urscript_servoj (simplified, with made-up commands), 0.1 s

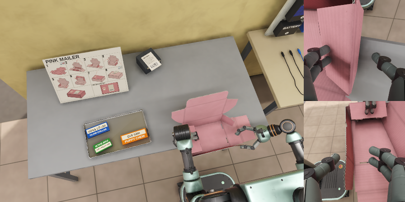R joints -16 12 115 66 -90 11, 332 -88 912, 1 82 -57, 100 -2 0, 54, tips 0 -36 146, 12 35 147, -12 35 147. L joints -2 0 112 14 -108 -83, 399 187 865, 2 -22 -98, -5 97 -22, 77, tips 0 42 146, 12 -52 146, -12 -52 145. Torso joints 788. Base. Camera 145 444 2185, 37 -9 -93, -21 -98 1
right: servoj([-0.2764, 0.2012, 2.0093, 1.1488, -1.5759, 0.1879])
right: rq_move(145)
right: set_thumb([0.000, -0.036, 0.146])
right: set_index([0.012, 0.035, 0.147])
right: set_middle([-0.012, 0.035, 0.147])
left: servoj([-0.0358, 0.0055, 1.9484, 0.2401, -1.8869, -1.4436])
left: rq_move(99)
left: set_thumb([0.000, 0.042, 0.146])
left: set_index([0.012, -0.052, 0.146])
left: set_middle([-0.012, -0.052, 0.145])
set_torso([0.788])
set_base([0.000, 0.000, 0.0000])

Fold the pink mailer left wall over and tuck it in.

right: servoj([-0.2736, 0.1941, 2.0070, 1.1412, -1.5797, 0.1880])
right: rq_move(144)
right: set_thumb([0.000, -0.037, 0.146])
right: set_middle([-0.012, 0.036, 0.147])
left: servoj([-0.0357, -0.0222, 1.9310, 0.1659, -1.8847, -1.4644])
left: rq_move(126)
left: set_thumb([0.000, 0.045, 0.145])
left: set_index([0.012, -0.042, 0.147])
left: set_middle([-0.012, -0.042, 0.147])
set_base([0.000, -0.001, -0.0005])
